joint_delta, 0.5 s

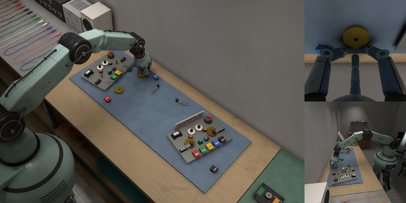R joints 88 67 55 7 40 -62, 9 -751 878, 1 -31 -95, 86 -48 16, 16, tips 0 -16 147, 13 9 146, -13 8 147. Torso joints 310. Base. Camera -849 116 2085, 43 -47 -77, -72 -70 2

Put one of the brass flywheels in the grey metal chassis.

R500483536502483498501t500500500i502499501m500499499 B500500500
